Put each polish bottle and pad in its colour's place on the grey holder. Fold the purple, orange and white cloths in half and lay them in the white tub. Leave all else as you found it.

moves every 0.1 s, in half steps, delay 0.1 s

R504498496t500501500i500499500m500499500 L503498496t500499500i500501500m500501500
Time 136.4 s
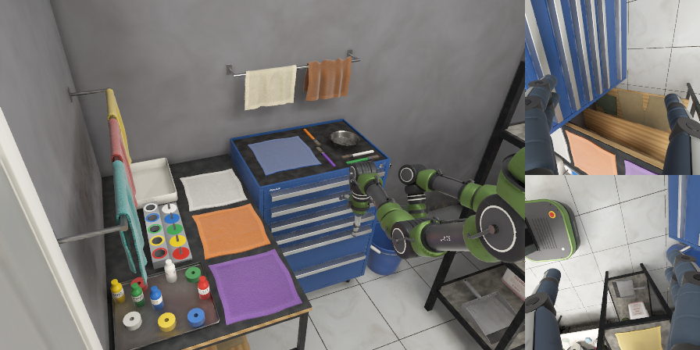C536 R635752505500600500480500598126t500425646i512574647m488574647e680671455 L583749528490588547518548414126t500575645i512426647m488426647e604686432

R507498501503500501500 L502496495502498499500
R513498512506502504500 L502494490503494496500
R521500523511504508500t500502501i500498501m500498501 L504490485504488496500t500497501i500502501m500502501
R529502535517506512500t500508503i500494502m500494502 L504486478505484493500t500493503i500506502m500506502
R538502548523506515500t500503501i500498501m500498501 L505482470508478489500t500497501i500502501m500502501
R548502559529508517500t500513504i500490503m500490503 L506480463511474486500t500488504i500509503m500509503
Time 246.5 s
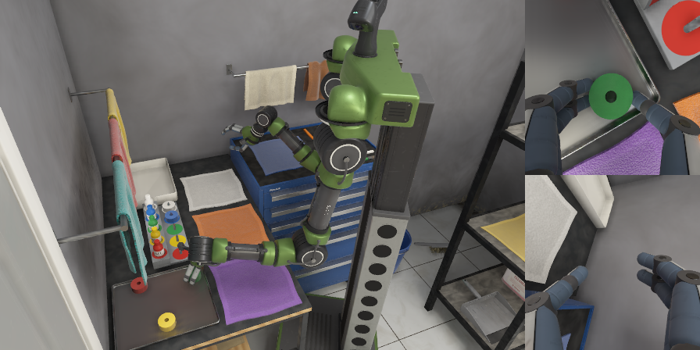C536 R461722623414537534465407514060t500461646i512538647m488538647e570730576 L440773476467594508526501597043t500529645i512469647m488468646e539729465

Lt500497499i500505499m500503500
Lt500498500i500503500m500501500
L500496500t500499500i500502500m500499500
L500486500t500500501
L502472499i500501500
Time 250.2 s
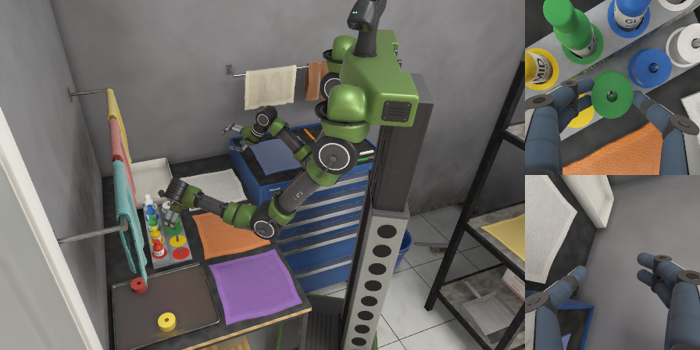C536 R461722623414537534465407514060t500461646i512538647m488538647e570730576 L411764535467594508524500597044t500530646i512470647m488469646e507717484

L502528499
L502526499
L502522499
L502516499
L502510499
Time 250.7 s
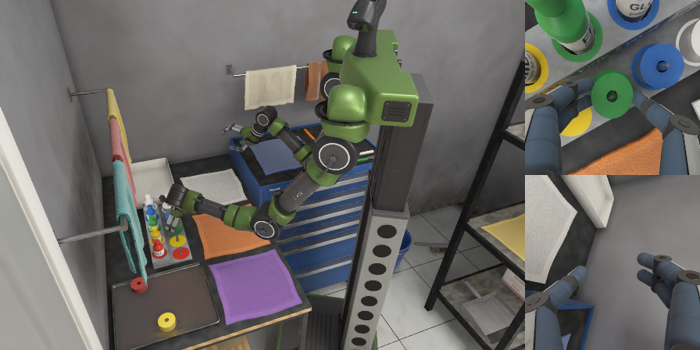C536 R461722623414537534465407514060t500461646i512538647m488538647e570730576 L411770535467594508524500597044t500530646i512470647m488469646e507717484

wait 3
Lt500499500i500501500
Lt500501500i500501500
Lt500502500i500498500m500498500
Lt500503500i500497500m500497500
Lt500504500i500495500m500495500
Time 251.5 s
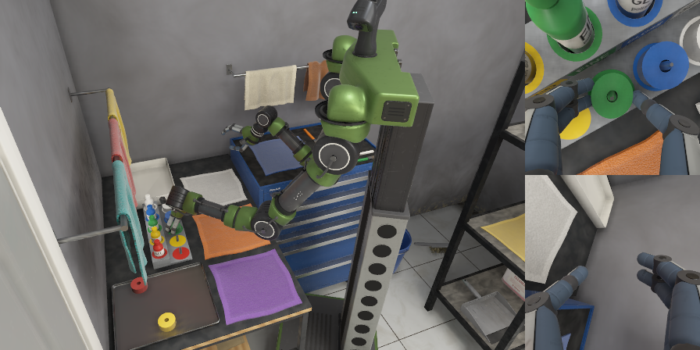C536 R461722623414537534465407514060t500461646i512538647m488538647e570730576 L411771535467594508524500597045t500531646i512470647m488469646e507717484

Lt500507500i500494500m500494500
Lt500505500m500497500
hold
Li500499500
hold
hold
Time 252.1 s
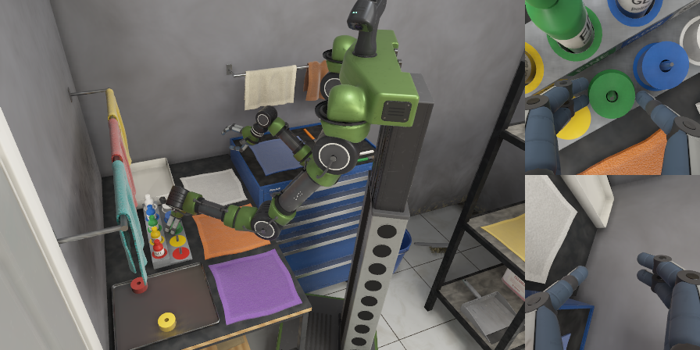C536 R461722623414537534465407514060t500461646i512538647m488538647e570730576 L411771535467594508524500597057t500538646i512463647m488464646e507717484

hold
L502488499
L504478498
L504460498
L508448494500498500500t500501500i500499500m500499501
L519440479
L535444462501496502500t500502500i500498500m500498500
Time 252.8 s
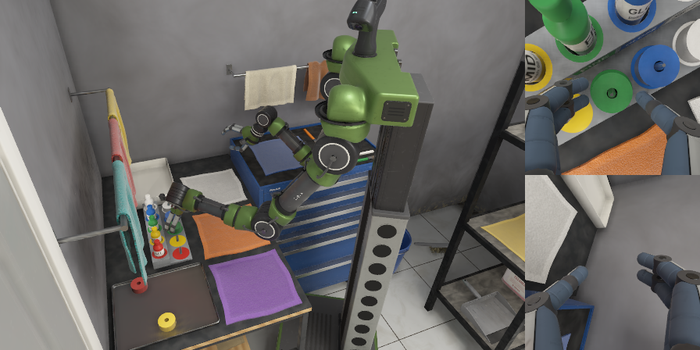C536 R461722623414537534465407514060t500461646i512538647m488538647e570730576 L412766534467594508524500597058t500538646i512463647m488463646e507717483

L553456440501494502500
L566470422502490499500
L562480406502480499500
L552488400500470500500
L541492394500462500500
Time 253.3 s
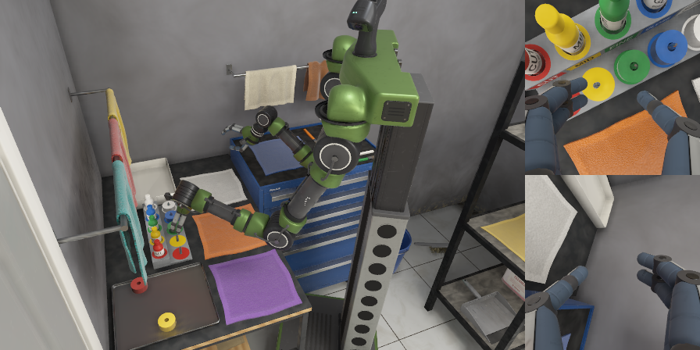C536 R461722623414537533465407514060t500461646i512538647m488538647e570730576 L421757522466594507518500598061t500540646i512462647m488462647e518723477

L535496395499458498500
L531496393499456498500
L531498393500456500500
L531498393498456501500
L529498393498456501500
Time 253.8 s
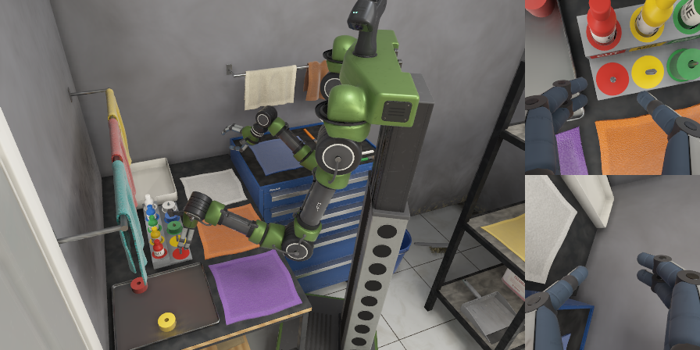C536 R461722623414537534465407514060t500461646i512538647m488538647e570730576 L429756500466594497489499599061t500540646i512461647m488461647e532728470

L523498394498454501500
L514500394500454500500
L504502397500454500500
L495506397499456498500
L491506397497456499500
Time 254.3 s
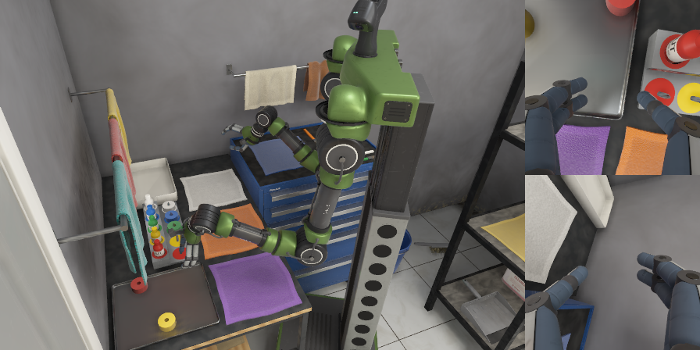C536 R461722623414537534465407514060t500461646i512538647m488538647e570730576 L433756477469594486457499590061t500540646i512461647m488461647e540729467

L488506396498456501500
L491506397498456501500
L491506397498456501500
L491506397500456500500
L488506396498454501500
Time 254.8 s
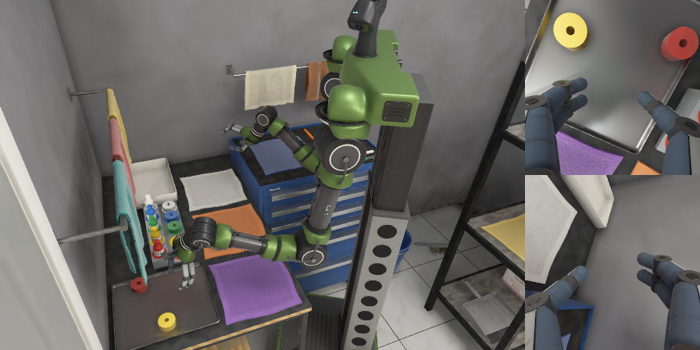C536 R461722623414537534465407514060t500461646i512538647m488538647e570730576 L430758455475594477431499572061t500540646i512461647m488461647e539729465

L488506401498456501500
L489506407498458501500
L490518422500466500500
L490526436500472500500
L493532454498482501500
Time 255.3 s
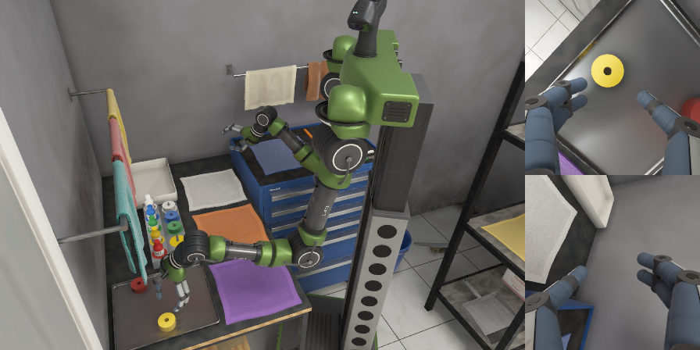C536 R461722623414537534465407514060t500461646i512538647m488538647e570730576 L428760435484594471412499547061t500540646i512461647m488461646e534728463

L495530471498488501500
L497520486
hold
hold
hold
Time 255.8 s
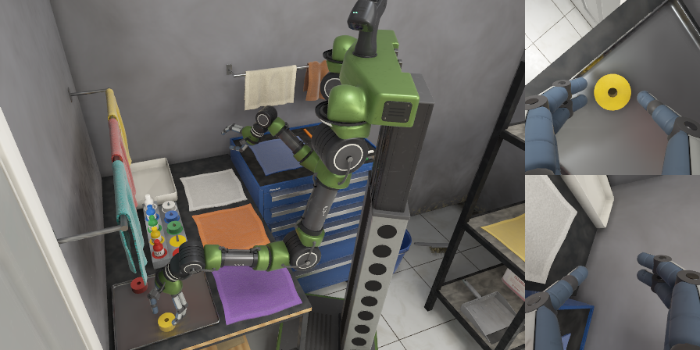C536 R461722623414537534465407514060t500461646i512538647m488538647e570730576 L426766428486594469408500539061t500540646i512461647m488461647e532728461

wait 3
L501498502
hold
hold
L501506502
L501514502
L501524502
L501530502
L501530502499500498500
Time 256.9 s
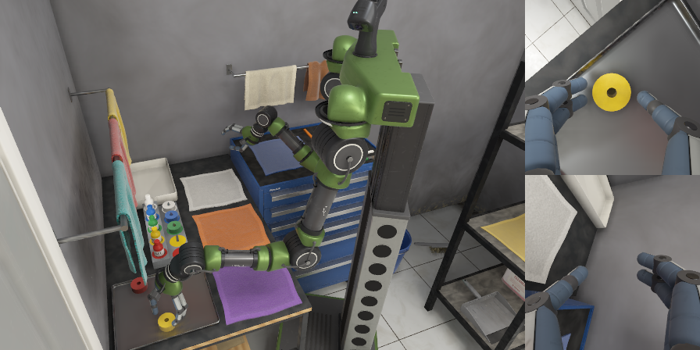C536 R461722623414537534465407514060t500461646i512538647m488538647e570730576 L426768428486594469408500539061t500540646i512461647m488461647e532728462

L501524502
L501518502
L501512502
L503508501
hold
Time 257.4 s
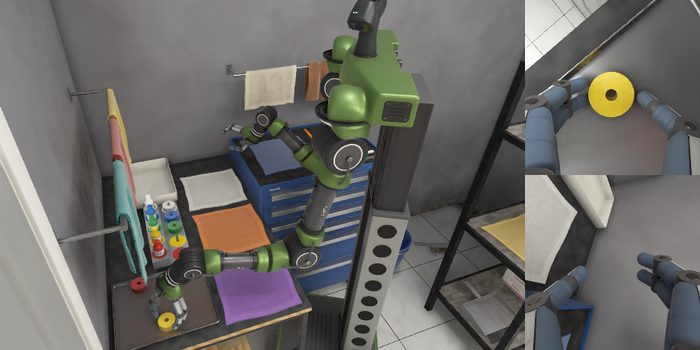C536 R461722623414537534465407514060t500461646i512538647m488538647e570730576 L426773429487594468408501539061t500540646i512461647m488461647e532728462

hold
Lt500495500i500505500m500505501
hold
Lt500495500i500505500
Lt500495500i500505500m500505500
L500502500m500505500
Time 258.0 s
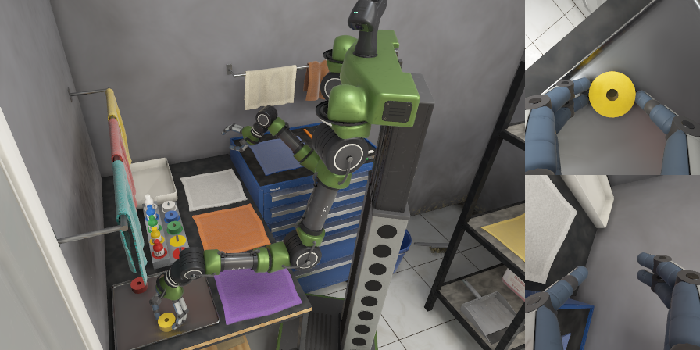C536 R461722623414537534465407514060t500461646i512538647m488538647e570730576 L426773429487594468408501539053t500535646i512466647m488463647e532728462

Lm500506500
Lt500497499m500502499
Lt500493498i500505499m500505499
Lt500489497i500509498m500507498
Li500510498m500507499
Lt500490498i500512498m500506500
Lt500491499i500511498
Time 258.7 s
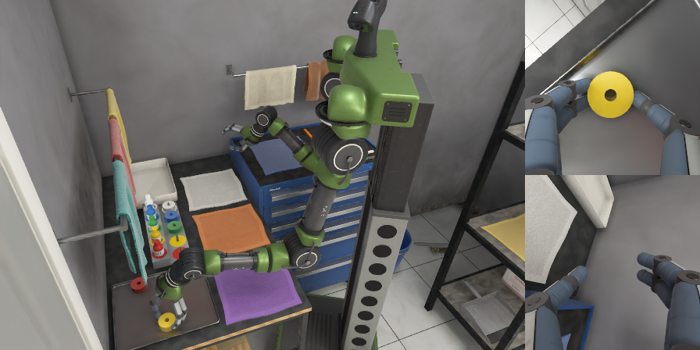C536 R461722623414537534465407514060t500461646i512538647m488538647e570730576 L426773429487594468408501539045t500530645i512468647m488468646e532728462

Lt500493499i500508499m500504500
Lt500496500i500506499m500502500
Lt500498500i500505499m500501500
Lt500499500i500504499m500500501
Lt500500499i500502500m500499501
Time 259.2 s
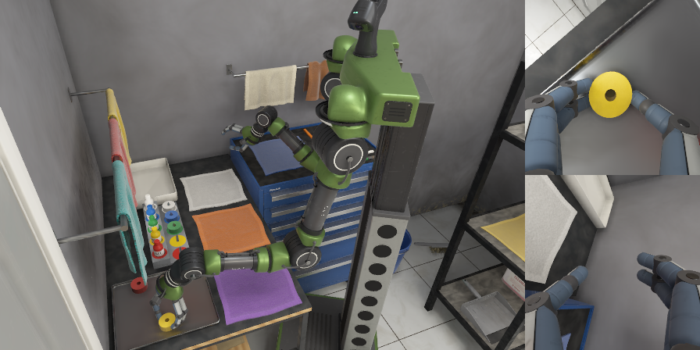C536 R461722623414537534465407514060t500461646i512538647m488538647e570730576 L426773429487594468408501539043t500529645i512469647m488469646e532728462

L503492501t500501500
L504482503m500498500
L504464507501502502500m500499500
L506452513501506502500t500499500
L508452529500516500500
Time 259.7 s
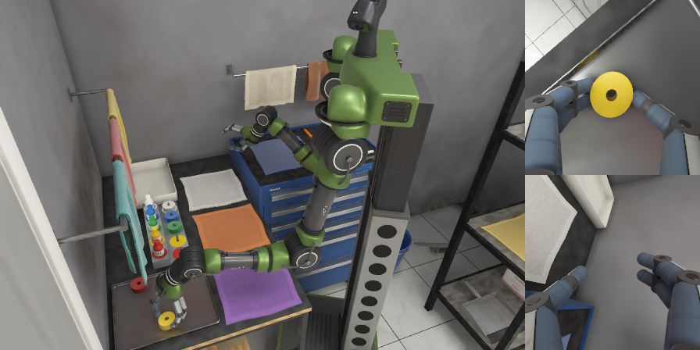C536 R461722623414537534465407514060t500461646i512538647m488538647e570730576 L426771429487594468408500539045t500531645i512470647m488467647e533728462

L511460548500524500500
L513472565500534500500
L515480575500538500500
L515484580500542500500
L515484582500544500500
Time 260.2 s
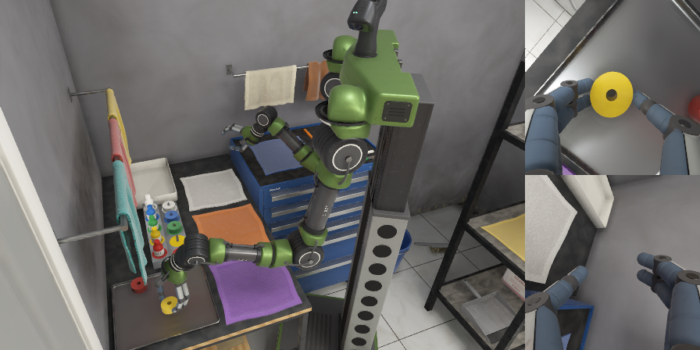C536 R461722623414537534465407514060t500461646i512538647m488538647e570730576 L428763439481594471416500555045t500530645i512470647m488467647e536728464

L515486582500544500500
L515486582502544499500
L515486582502542499500
L515486582502542499500
L513488583500542500500
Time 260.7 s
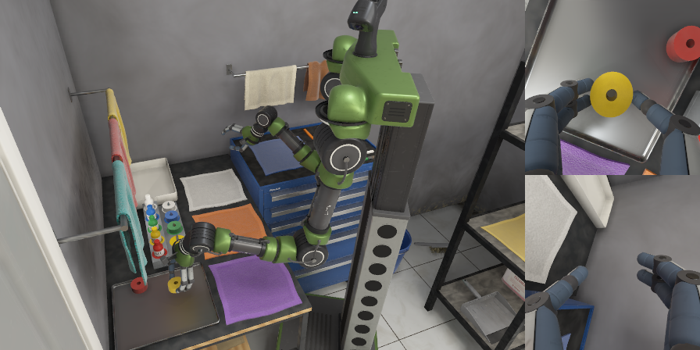C536 R461722623414537534465407514060t500461646i512538647m488538647e570730576 L430760457473594478438501578045t500530645i512470647m488467647e539729465

L512490581500544500500
L506492580500544500500
L502494580502544499500
L498494580503544501500
L498496580503544501500
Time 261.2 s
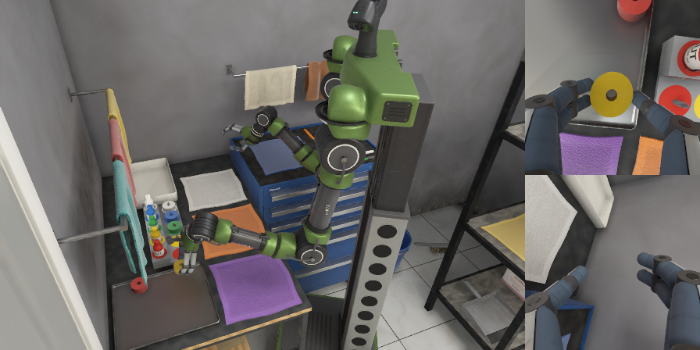C536 R461722623414537534465407514060t500461646i512538647m488538647e570730576 L432759474468594487465501594045t500530645i512470647m488467647e539729467

L498496580502544499500
L498496580500542500500
L494496581500542500500
L490496583500542500500
L478496585502540499500
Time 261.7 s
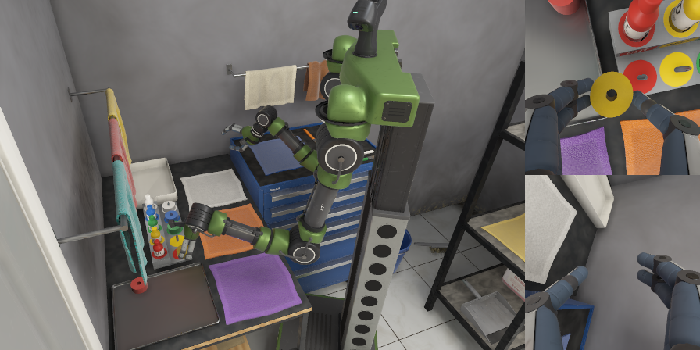C536 R461722623414537534465407514060t500461646i512538647m488538647e570730576 L431758492466594498496501600045t500530645i512470647m488467647e534728468

L470498587502536499500
L464500581502528499500
L463500573501522502500
L463500561501514502500
L465500551
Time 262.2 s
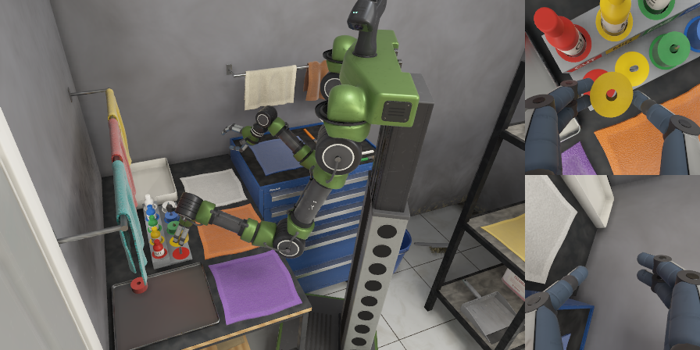C536 R461722623414538534465407514060t500461646i512538647m488538647e570730576 L425758509467594506520501598045t500530645i512470647m488467647e523725473

L470504538
L477510530
L483514520
L490514512
L497510504
